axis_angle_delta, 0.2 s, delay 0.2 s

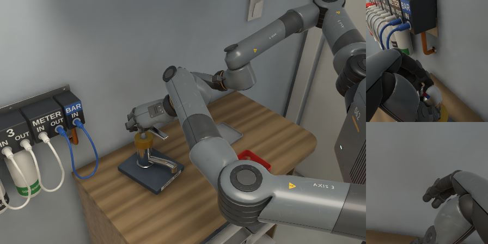R 572 -319 188, 58 21 -79, 61 -75 25, 67, tips 17 5 123, 27 88 125, 6 88 125, -16 88 121. L 665 -153 192, 31 -42 -85, -85 -53 -4, 33, tips 16 -22 123, 26 -70 125, 6 -71 124, -13 -42 57. Base. Camera 435 595 796, 11 -78 -61, -99 -16 2

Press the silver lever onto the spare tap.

right position: 0.0 0.0 0.0; gripper: 6.6; thumb: 0.0 -0.1 0.0; index: 0.0 0.0 0.0; middle: 0.0 0.0 0.0; ring: 0.0 0.0 0.0
left position: 0.0 -0.1 -1.2; gripper: 1.8; thumb: 0.6 -4.5 -2.0; index: -0.2 2.4 -0.8; middle: 0.0 2.2 -0.9; ring: 0.0 0.0 0.0
base: 0.0 0.0 0.0
